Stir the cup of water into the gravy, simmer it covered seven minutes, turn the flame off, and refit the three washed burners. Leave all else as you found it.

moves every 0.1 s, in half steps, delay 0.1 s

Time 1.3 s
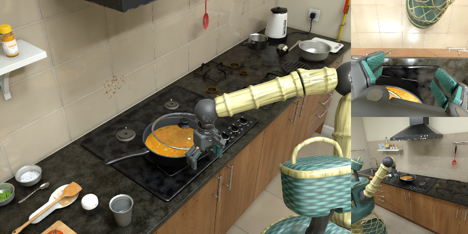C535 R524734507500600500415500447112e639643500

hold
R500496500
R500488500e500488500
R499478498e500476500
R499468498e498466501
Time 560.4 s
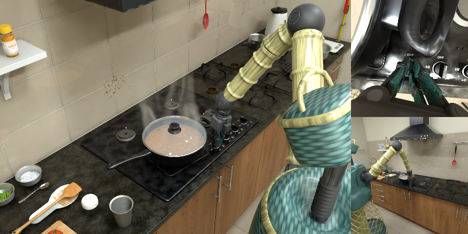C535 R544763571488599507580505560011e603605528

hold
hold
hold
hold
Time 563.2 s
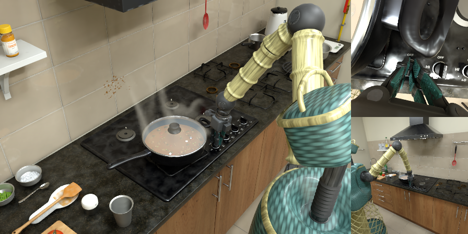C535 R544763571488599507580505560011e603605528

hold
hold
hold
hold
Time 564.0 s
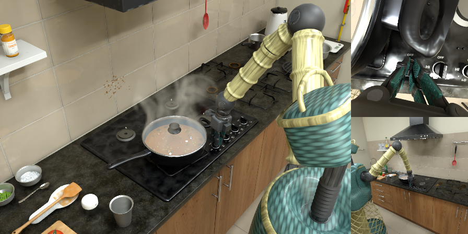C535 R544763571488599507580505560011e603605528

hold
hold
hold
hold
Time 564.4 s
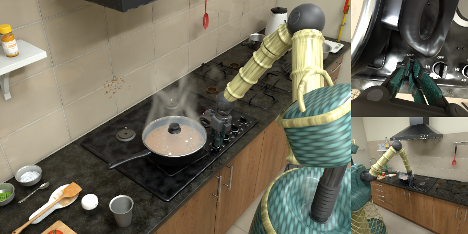C535 R544763571488599507580505560011e603605528

hold
hold
hold
hold
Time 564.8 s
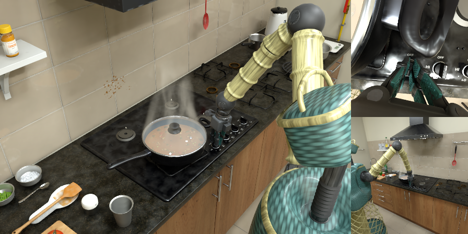C535 R544763571488599507580505560011e603605528

hold
hold
hold
hold
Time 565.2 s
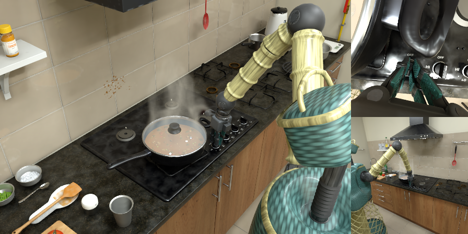C535 R544763571488599507580505560011e603605528

hold
hold
hold
hold
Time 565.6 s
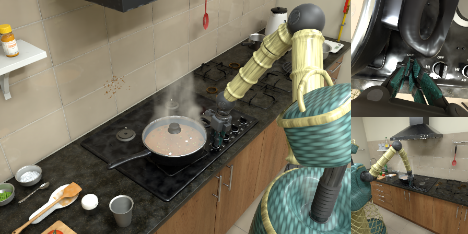C535 R544763571488599507580505560011e603605528

hold
hold
hold
hold
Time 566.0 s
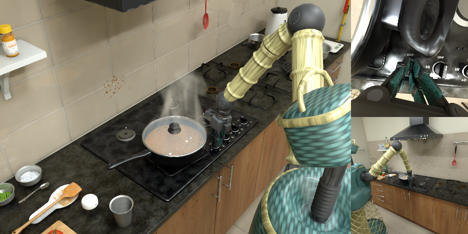C535 R544763571488599507580505560011e603605528

hold
hold
hold
hold
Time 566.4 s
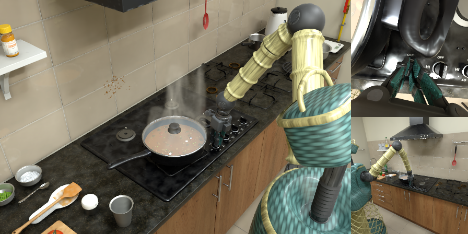C535 R544763571488599507580505560011e603605528

hold
hold
hold
hold
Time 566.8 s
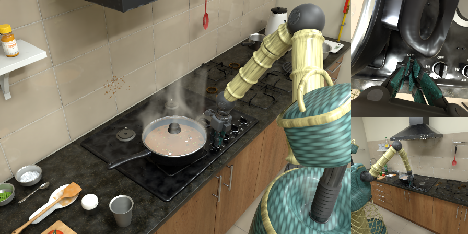C535 R544763571488599507580505560011e603605528

hold
hold
hold
hold
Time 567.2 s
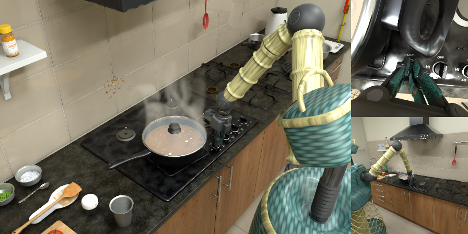C535 R544763571488599507580505560011e603605528

hold
hold
hold
hold
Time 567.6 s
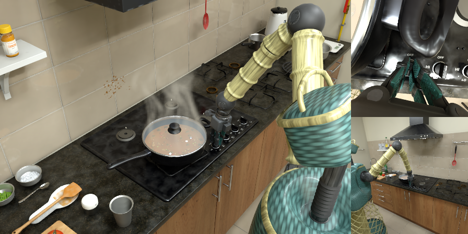C535 R544763571488599507580505560011e603605528

hold
hold
hold
hold
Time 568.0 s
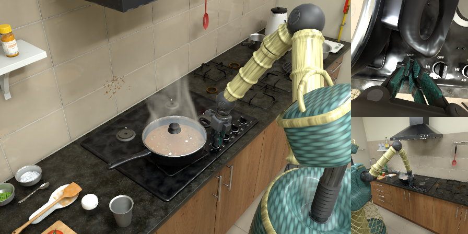C535 R544763571488599507580505560011e603605528

hold
hold
hold
hold
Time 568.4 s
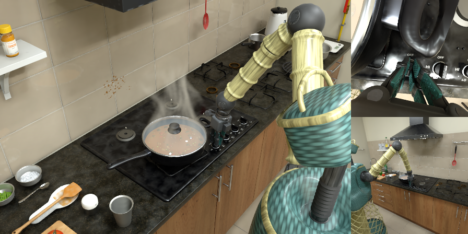C535 R544763571488599507580505560011e603605528

hold
hold
hold
hold
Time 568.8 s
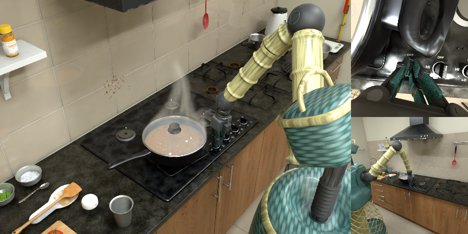C535 R544763571488599507580505560011e603605528

hold
hold
hold
hold
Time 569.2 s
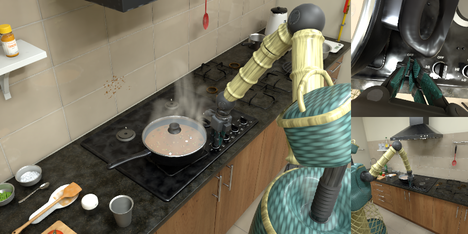C535 R544763571488599507580505560011e603605528

hold
hold
hold
hold
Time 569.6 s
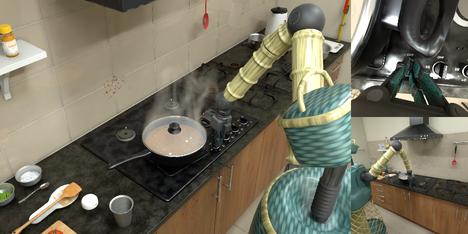C535 R544763571488599507580505560011e603605528

hold
hold
hold
hold
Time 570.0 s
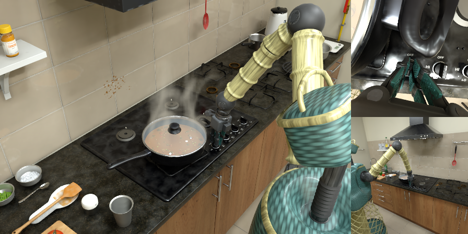C535 R544763571488599507580505560011e603605528

hold
hold
hold
hold
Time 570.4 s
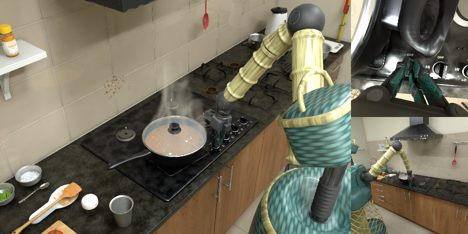C535 R544763571488599507580505560011e603605528

hold
hold
hold
hold
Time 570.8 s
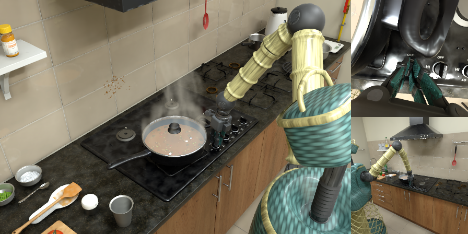C535 R544763571488599507580505560011e603605528

hold
hold
hold
hold
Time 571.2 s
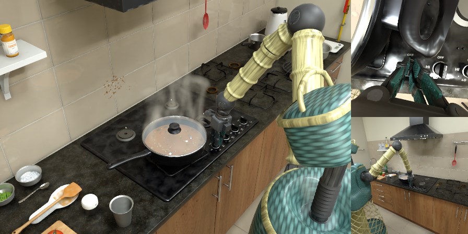C535 R544763571488599507580505560011e603605528

hold
hold
hold
hold
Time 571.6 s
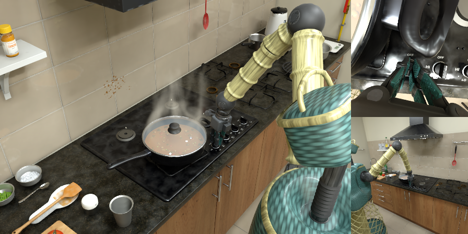C535 R544763571488599507580505560011e603605528

hold
hold
hold
hold
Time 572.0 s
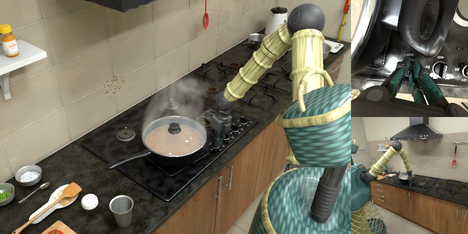C535 R544763571488599507580505560011e603605528

hold
hold
hold
hold
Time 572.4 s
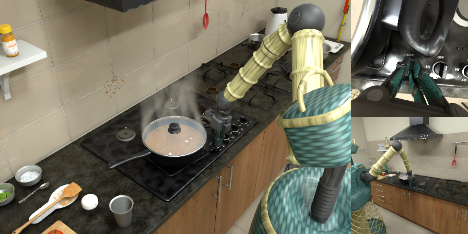C535 R544763571488599507580505560011e603605528

hold
hold
hold
hold
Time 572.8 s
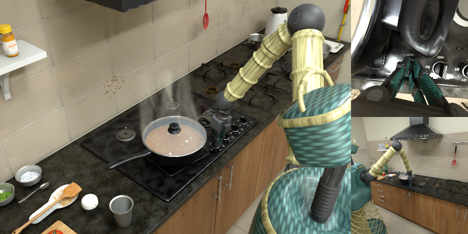C535 R544763571488599507580505560011e603605528

hold
hold
hold
hold
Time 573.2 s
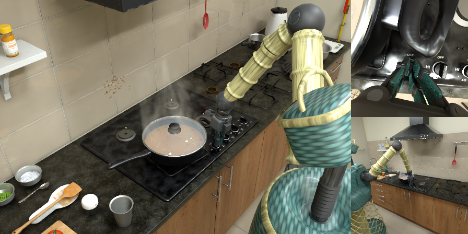C535 R544763571488599507580505560011e603605528

hold
hold
hold
hold
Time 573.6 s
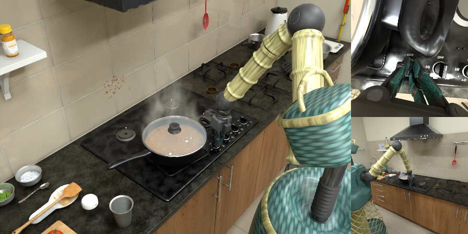C535 R544763571488599507580505560011e603605528

hold
hold
hold
hold
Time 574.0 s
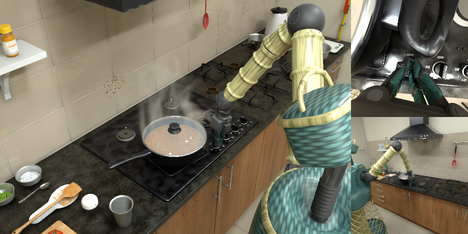C535 R544763571488599507580505560011e603605528

hold
hold
hold
hold
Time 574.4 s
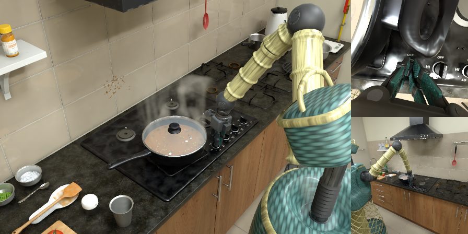C535 R544763571488599507580505560011e603605528

hold
hold
hold
hold
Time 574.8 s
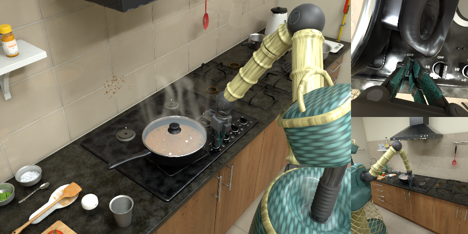C535 R544763571488599507580505560011e603605528

hold
hold
hold
hold
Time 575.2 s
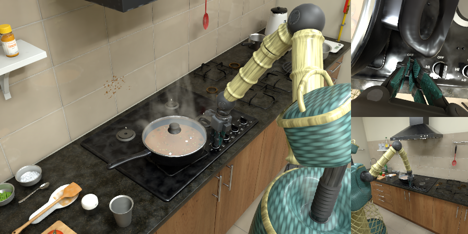C535 R544763571488599507580505560011e603605528

hold
hold
hold
hold
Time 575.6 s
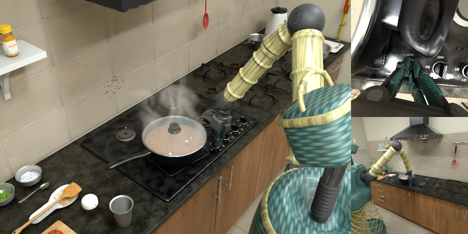C535 R544763571488599507580505560011e603605528

hold
hold
hold
hold
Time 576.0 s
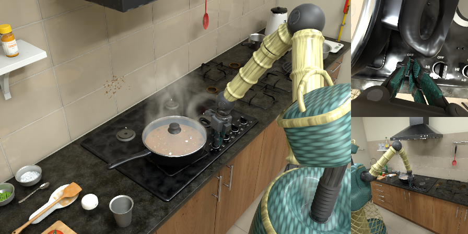C535 R544763571488599507580505560011e603605528

hold
hold
hold
hold
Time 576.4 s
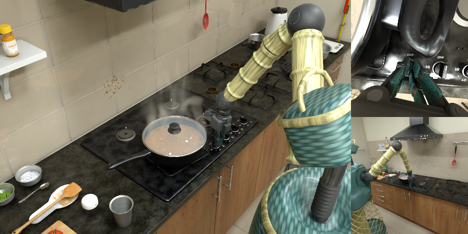C535 R544763571488599507580505560011e603605528

hold
hold
hold
hold
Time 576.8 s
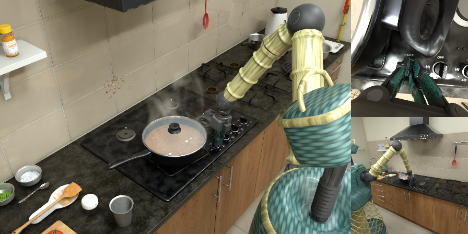C535 R544763571488599507580505560011e603605528

hold
hold
hold
hold
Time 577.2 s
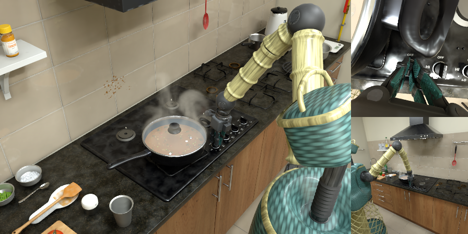C535 R544763571488599507580505560011e603605528

hold
hold
hold
hold
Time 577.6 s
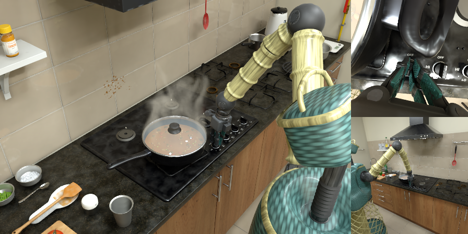C535 R544763571488599507580505560011e603605528

hold
hold
hold
hold
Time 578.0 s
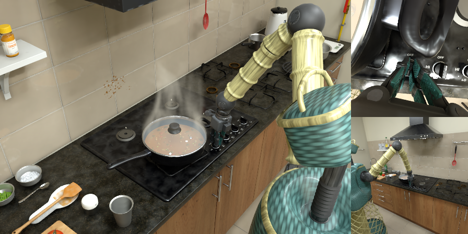C535 R544763571488599507580505560011e603605528

hold
hold
hold
hold
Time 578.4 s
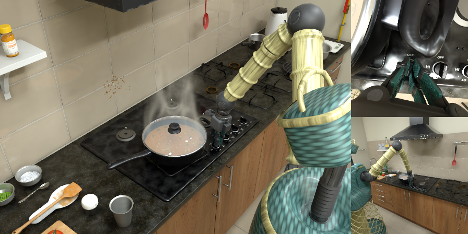C535 R544763571488599507580505560011e603605528

hold
hold
hold
hold
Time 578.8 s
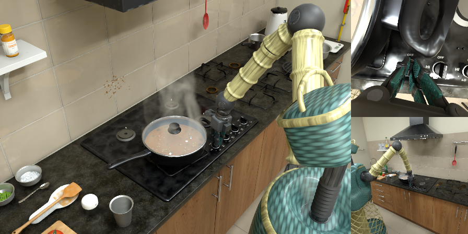C535 R544763571488599507580505560011e603605528

hold
hold
hold
hold
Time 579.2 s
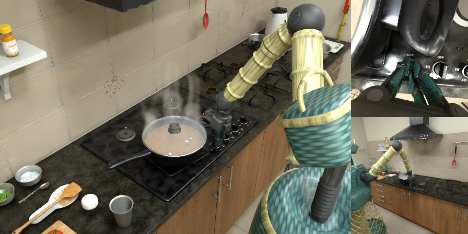C535 R544763571488599507580505560011e603605528

hold
hold
hold
hold
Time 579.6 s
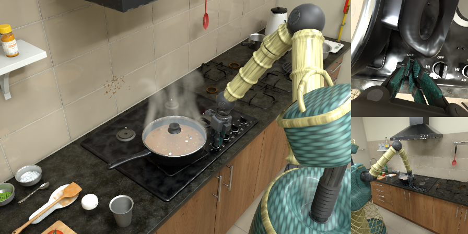C535 R544763571488599507580505560011e603605528

hold
hold
hold
hold
